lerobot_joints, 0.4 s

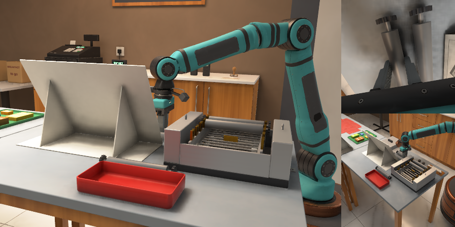R joints 22 15 93 0 71 39, 745 -276 0, 0 0 -100, 87 49 0, 27. Camera 1440 533 296, -65 -73 -21, -75 67 3
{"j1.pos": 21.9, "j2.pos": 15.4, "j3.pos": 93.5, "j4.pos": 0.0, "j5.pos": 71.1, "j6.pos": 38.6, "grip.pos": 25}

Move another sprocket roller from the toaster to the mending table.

{"j1.pos": 21.9, "j2.pos": 15.5, "j3.pos": 93.5, "j4.pos": 0.0, "j5.pos": 71.0, "j6.pos": 38.6, "grip.pos": 34}
